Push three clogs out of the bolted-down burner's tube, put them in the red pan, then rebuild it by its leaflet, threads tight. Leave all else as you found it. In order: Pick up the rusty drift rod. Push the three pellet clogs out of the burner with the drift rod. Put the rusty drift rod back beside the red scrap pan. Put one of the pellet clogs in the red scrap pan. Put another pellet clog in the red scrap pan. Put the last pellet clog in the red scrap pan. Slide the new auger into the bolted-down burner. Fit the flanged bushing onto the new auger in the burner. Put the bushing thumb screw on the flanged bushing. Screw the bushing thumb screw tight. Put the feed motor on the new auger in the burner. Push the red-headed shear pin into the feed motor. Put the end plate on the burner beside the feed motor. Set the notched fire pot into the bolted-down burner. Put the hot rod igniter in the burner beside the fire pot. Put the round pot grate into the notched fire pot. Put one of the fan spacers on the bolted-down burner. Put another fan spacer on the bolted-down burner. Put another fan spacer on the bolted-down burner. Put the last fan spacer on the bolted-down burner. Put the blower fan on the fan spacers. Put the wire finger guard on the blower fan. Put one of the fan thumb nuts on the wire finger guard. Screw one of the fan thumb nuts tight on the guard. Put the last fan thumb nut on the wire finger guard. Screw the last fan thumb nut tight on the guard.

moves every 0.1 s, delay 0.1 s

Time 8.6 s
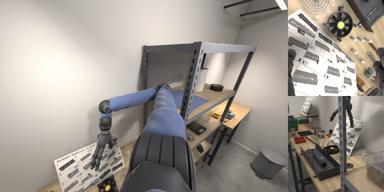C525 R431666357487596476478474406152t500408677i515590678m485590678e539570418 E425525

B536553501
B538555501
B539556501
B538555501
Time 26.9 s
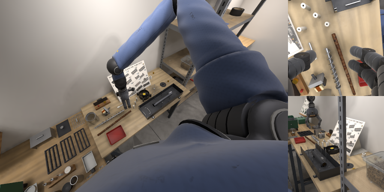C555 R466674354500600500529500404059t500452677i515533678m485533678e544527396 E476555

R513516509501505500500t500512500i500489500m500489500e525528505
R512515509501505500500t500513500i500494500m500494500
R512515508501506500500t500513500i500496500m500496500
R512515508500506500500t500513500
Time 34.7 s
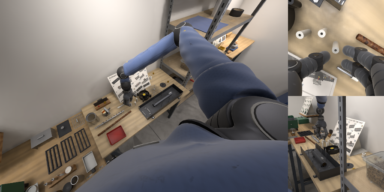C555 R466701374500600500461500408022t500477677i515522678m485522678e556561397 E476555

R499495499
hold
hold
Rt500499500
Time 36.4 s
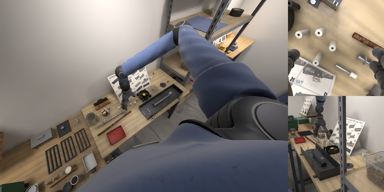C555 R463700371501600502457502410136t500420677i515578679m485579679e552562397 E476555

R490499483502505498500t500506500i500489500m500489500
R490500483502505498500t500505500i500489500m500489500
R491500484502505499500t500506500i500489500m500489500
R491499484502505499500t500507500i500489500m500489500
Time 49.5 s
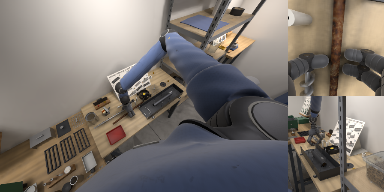C555 R463721353500600500565500424021t500477658i515521660m485521660e539570396 E476555

Rt500503500i500495500m500495500
Ri500495500m500495500
Rt500503500i500495500m500495500
Rt500499500i500499500m500499500
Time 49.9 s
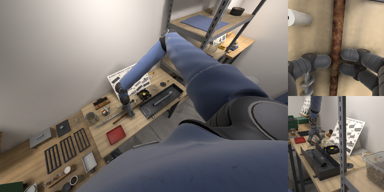C555 R463721353500600500565500424013t500480659i515516660m485516661e539570396 E476555

Rt500504497i500497498m500497498
Rt500509495i500493496m500493496
Rt500513493i500490495m500490495
Rt500511494m500490495
Rt500512494i500490495m500489495
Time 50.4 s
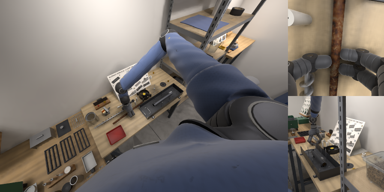C555 R463721353500600500565500424011t500482658i515515659m485515660e539570396 E476555

hold
Ri500490495
R499496499
R499488499
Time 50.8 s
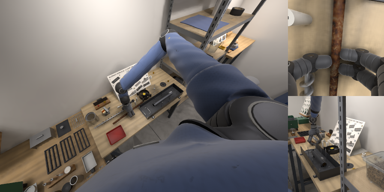C555 R463721353500600500565500424011t500482658i515515660m485515660e539570396 E476555

R500476498
R501461498t500513493i500489495m500489495
R506454495500501500500t500513492i500489495m500488494
R519459487500502500500e522472504
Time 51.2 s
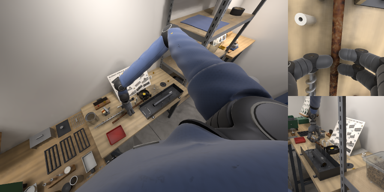C555 R464707352499600500565500424009t500482659i515514660m485514660e542561397 E476555

R535472479499503500500e530481502
R544485474499503500500
R544495474499504500500
R533509479499503500500e540528497
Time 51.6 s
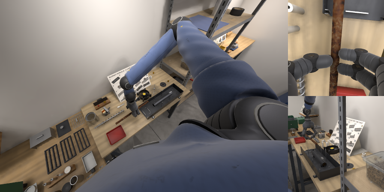C555 R481701343499600499561500421009t500482659i515514660m485513661e556557397 E476555

R519522487e532540495
R509526494e516533495
R501521498e505519497
R499511498e503508499
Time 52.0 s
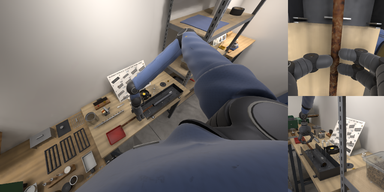C555 R486711340499600499560500420009t500482659i515514660m485513661e562571395 E476555

Re503502499
hold
hold
R506497504500501501500
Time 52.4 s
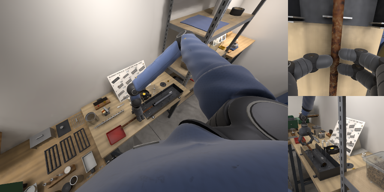C555 R486712339499600499560500420009t500482659i515514660m485513661e563571396 E476555

R512498509499501502500
R518499513
R521499515500500500500
R523498517e539503492
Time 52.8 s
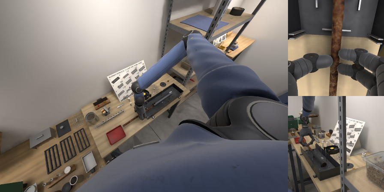C555 R493713345497600498560500420009t500482659i515514660m485513661e575570394 E476555

R524498517501500499500e544507490
R526499518e541501490
R525499519e535496490
R523500517e530494491
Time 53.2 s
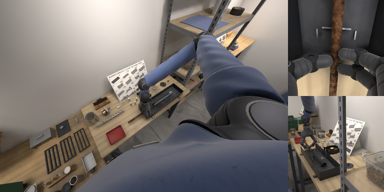C555 R504713353498600498560500420009t500482659i515514660m485513661e591571390 E476555

R521499515
R518499513
R515500510
R508499505
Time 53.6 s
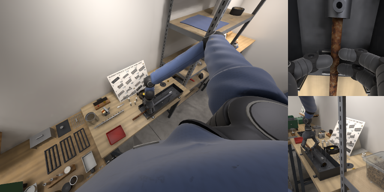C555 R512714359498600499560500420009t500482659i515514660m485513661e600569387 E476555

R502500501t500510494i500492496m500491495
Rt500504498i500497499m500497498
Rt500499500i500501500m500501500
R499498498500500500500t500498500i500502500m500502500
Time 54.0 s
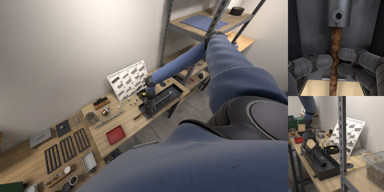C555 R513715360499600499560500420009t500482659i515514660m485514661e601570387 E476555

R500498498t500496500i500504500m500504500
Rt500495500i500505500m500505500
Rt500495500i500507500m500507500
Rt500498499i500505500m500505499
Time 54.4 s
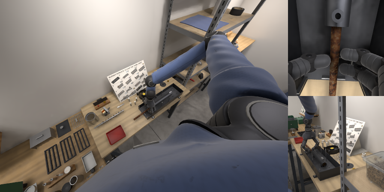C555 R513715360499600499560500420019t500477659i515519660m485519661e601569387 E476555

hold
hold
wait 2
R493494494t500499500i500501500m500501500
R485490489501500499500
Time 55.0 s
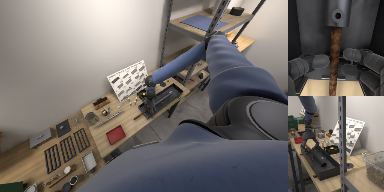C555 R513715360499600499560500420023t500477658i515522660m485522660e600569387 E476555

R476491482502500498500e468501511
R470496477e457504512
R467498475501500498500
R468499475502500497500
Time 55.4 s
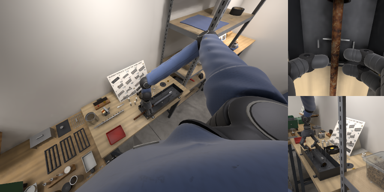C555 R502712352500600500560500420024t500476658i515522660m485522660e582571393 E476555

R472502477
R476505481501500498500
R485510487
R492512493
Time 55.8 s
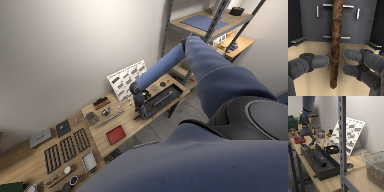C555 R491714344503600502560500420024t500476658i515522660m485522660e566576395 E476555

R497508497
R499502498
hold
Rt500505500i500495500m500496500
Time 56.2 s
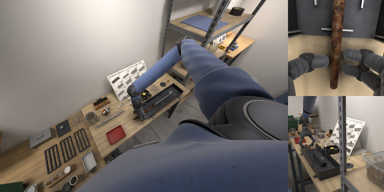C555 R490717343504600502560499420024t500476658i515522660m485522660e565578394 E476555

Rm500495500
Rt500505500i500495500m500495500
Rt500503500i500495500m500495500
Rt500503500i500495500m500495500
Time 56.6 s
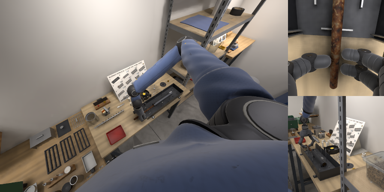C555 R490717343504600502560500420015t500480658i515518660m485518660e565578394 E476555

Rt500498500i500495500m500495500
Rt500497500i500499500m500495500
Rt500502499i500498499m500499499
Rt500509496i500495497m500497497
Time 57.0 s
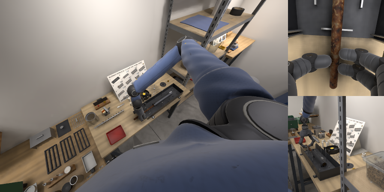C555 R490717343504600502560500420012t500479659i515514661m485513660e565578394 E476555

Rt500513494i500491495m500493495
Rt500512493i500490494m500491495
Rt500512494i500489495m500489495
hold
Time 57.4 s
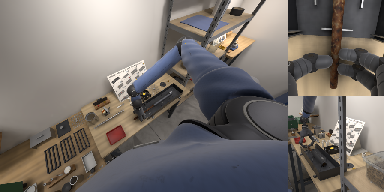C555 R490717343503600502560500420009t500482658i515513660m485514659e565578394 E476555

hold
R504493502499499503500i500489494
R509488506497499505500
R517489512e543487496
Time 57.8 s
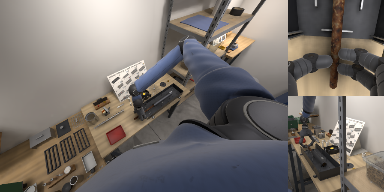C555 R492715344500600500560500420009t500482659i515513660m485513660e573576394 E476555

R522495515e537488496
R523497517e534491494
R522496517e534492493
R518496513e530493494
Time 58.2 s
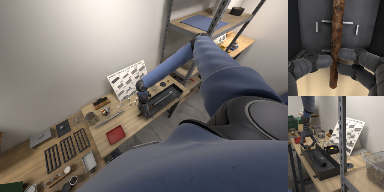C555 R501714351499600499560500420009t500482659i515513660m485513660e586572391 E476555

R515498509e522494495
R510498507e516496496
R508497506e514497496
R507498505e514497497
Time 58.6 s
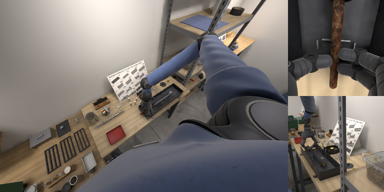C555 R506714355499600499560500420009t500482659i515513660m485513660e593571390 E476555

R507498505e511496497
R508498505
R508497505
R507498504
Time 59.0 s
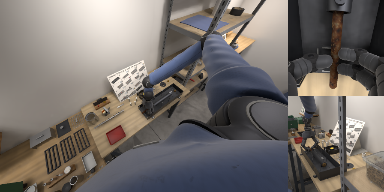C555 R510714357499600499560500420009t500482659i515513660m485513660e596570389 E476555

R507497505
R507498505
R507498505
R507498504
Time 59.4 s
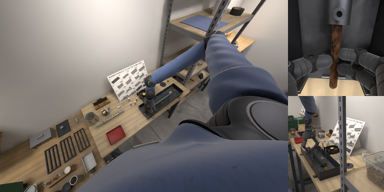C555 R513714360499600499560500420009t500482659i515513660m485513660e601569387 E476555

R507497505
R508497505
R507497505
R507498504
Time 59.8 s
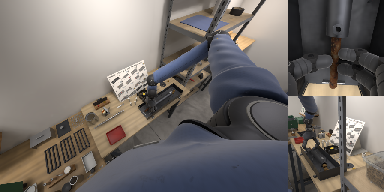C555 R516714363499600499560500420009t500482659i515513660m485513660e605568386 E476555

R506498504
R504498502t500513492
hold
hold
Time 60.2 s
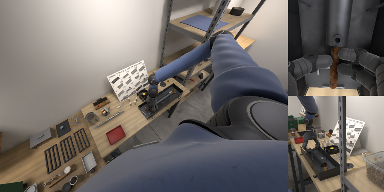C555 R518714364499600499560500420009t500482659i515513660m485513660e607568385 E476555

hold
hold
hold
hold
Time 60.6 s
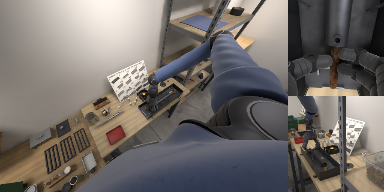C555 R518714364499600499560500420009t500482659i515513660m485513660e607568385 E476555

hold
hold
hold
hold
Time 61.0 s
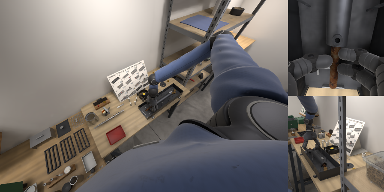C555 R518714364499600499560500420009t500482659i515513660m485513660e607568385 E476555

hold
hold
hold
hold
